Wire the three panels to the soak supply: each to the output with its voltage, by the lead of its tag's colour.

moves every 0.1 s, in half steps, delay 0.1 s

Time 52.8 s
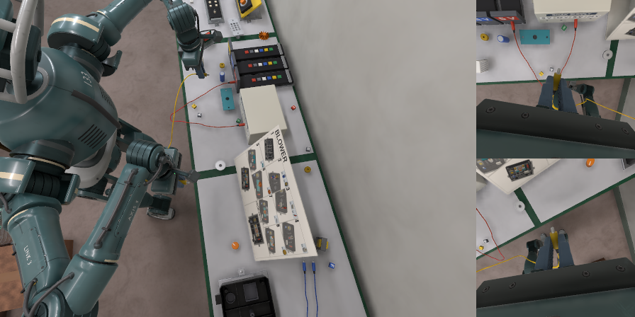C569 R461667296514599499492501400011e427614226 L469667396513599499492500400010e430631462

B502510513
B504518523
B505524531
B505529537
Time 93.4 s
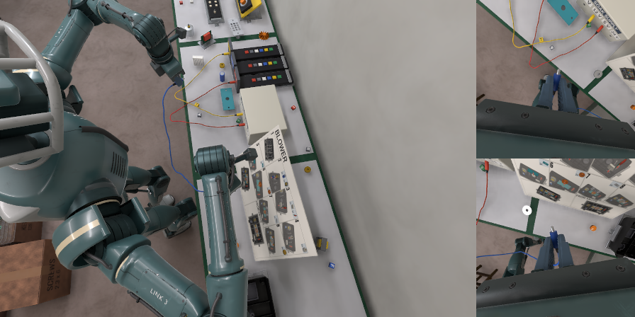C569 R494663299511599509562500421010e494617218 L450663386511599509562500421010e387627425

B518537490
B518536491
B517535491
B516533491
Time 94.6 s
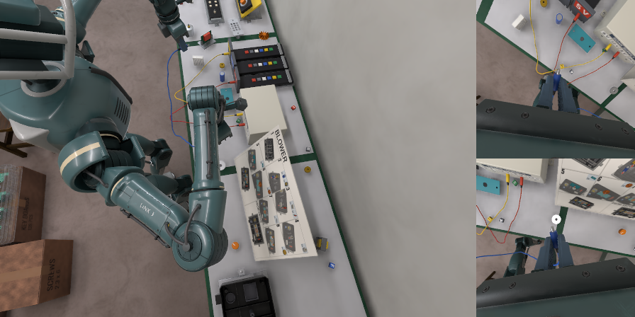C569 R488663334512599508556500417010e482617254 L451663424512599508556500417010e391627468

B504509497
B503506498
hold
hold
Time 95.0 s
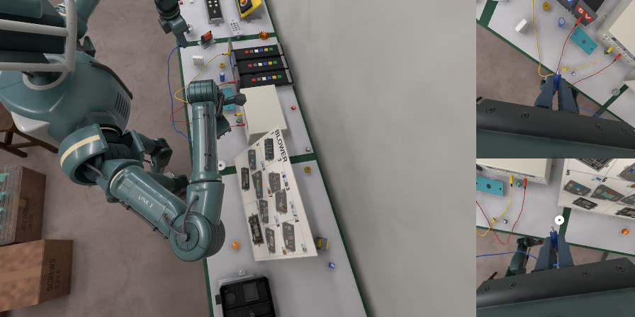C569 R488663337512599508555500417010e481617258 L451663427512599508555500417010e392627473

hold
hold
hold
R497506503500502500500 L501506510500504500500
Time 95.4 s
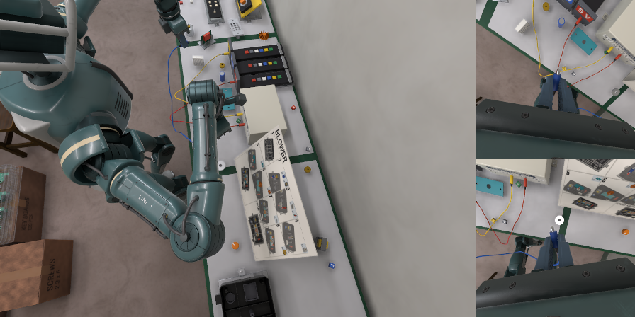C569 R488663337512599508555500417010e481617258 L451663427512599508555500417010e392627473

R493514507500506500500 L501514521500508500500
R487526515500514500500 L502526540500512500500
R480536522500518500500 L504536557500518500500
R475544526500522500500 L505544572500522500500
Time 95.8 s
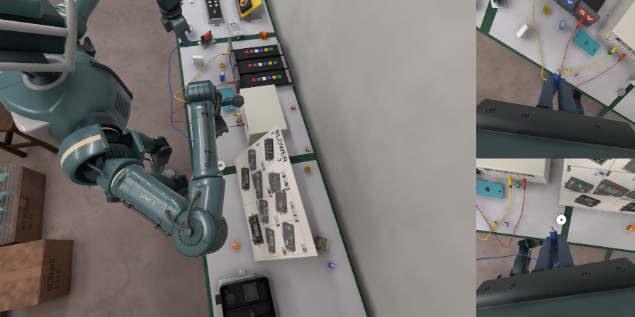C569 R486667339512599507549500413010e483617260 L452667433513599507549500413010e389629474

R472552529500526500500 L505550581500526500500
R472554532500528500500 L506554585503528500500
R475554529500526500500 L509556582503526500500
R485558528500524500500e523502547 L514558572503524500500
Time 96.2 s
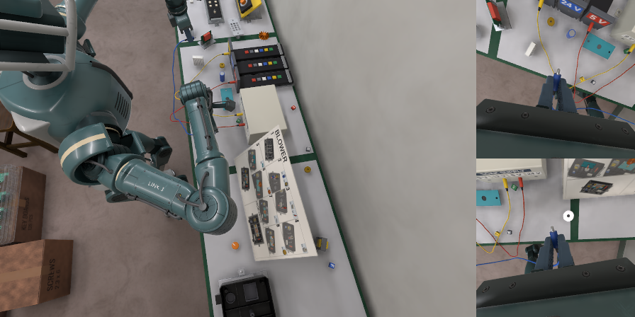C569 R480678346514599504531500405010e488616269 L453678450514599504531500405010e379635477

R499560525501520501500e519510543 L522560561500520500500
R521564522501514501500e516522532 L536564546500514500500
R539570518e514530520 L547570532501508499500
R552574514500502500500 L557574520
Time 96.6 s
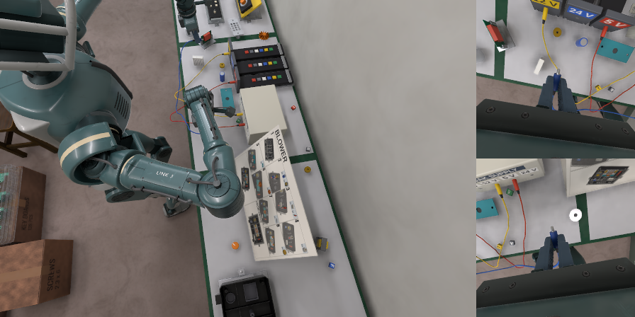C569 R482692351514599503519500402010e492619279 L460692462514599502519500402010e378641477

R559572513 L562574513
R559570513 L559572510500500500500
R555568511501500499500 L555568508e556522477
R546560511 L547562505
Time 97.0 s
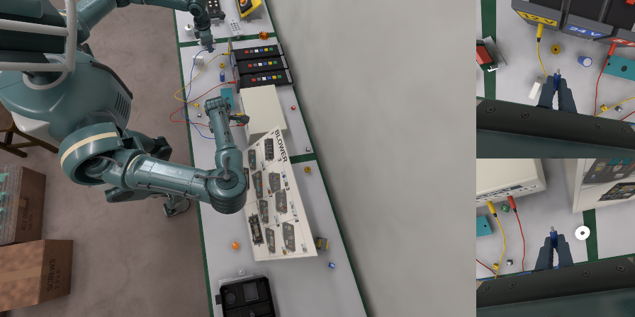C569 R494708354513599502518499402010e495626282 L473708466514599502518500402010e389648473

R539552509 L541552505501500499500
R531544506 L531544504
R524536505e504512516 L525536503
R517524503 L517526503
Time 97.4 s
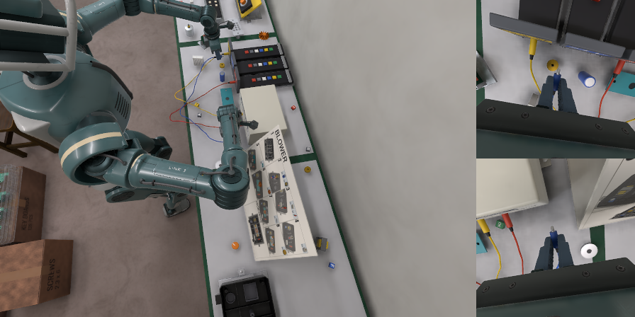C569 R502719355514599502518500402010e496633286 L481719467514599503518500402010e398652469

R511516503 L510516502
hold
L501500499
hold
